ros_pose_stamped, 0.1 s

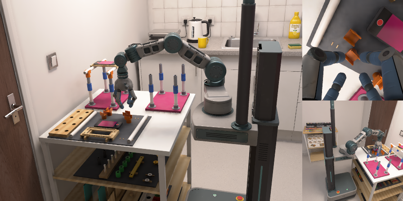R 578 -46 899, 0 0 -100, 98 -21 0, 48, tips 0 -33 157, 33 0 157, 0 33 157, -33 0 157. Base. Camera -64 1465 1578, 28 -88 -38, -96 -29 -6
pose: {position: {x: 0.5782, y: -0.0460, z: 0.8989}, orientation: {x: -0.779, y: -0.627, z: 0.000, w: 0.000}}
gripper: {position: 0.0477}
thumb: {thumb_x: 0.0000, thumb_y: -0.0333, thumb_z: 0.1572}
index: {index_x: 0.0329, index_y: 0.0000, index_z: 0.1569}
middle: {middle_x: 0.0000, middle_y: 0.0334, middle_z: 0.1571}
ring: {ring_x: -0.0332, ring_y: 0.0000, ring_z: 0.1571}
base: {forward: 0.0000, left: 0.0000, turn_left: 0.000}

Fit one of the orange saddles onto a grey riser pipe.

pose: {position: {x: 0.5774, y: -0.0470, z: 0.8797}, orientation: {x: -0.789, y: -0.615, z: 0.000, w: 0.000}}
gripper: {position: 0.0479}
thumb: {thumb_x: 0.0000, thumb_y: -0.0335, thumb_z: 0.1571}
index: {index_x: 0.0330, index_y: 0.0000, index_z: 0.1568}
middle: {middle_x: 0.0000, middle_y: 0.0338, middle_z: 0.1570}
ring: {ring_x: -0.0333, ring_y: 0.0000, ring_z: 0.1569}
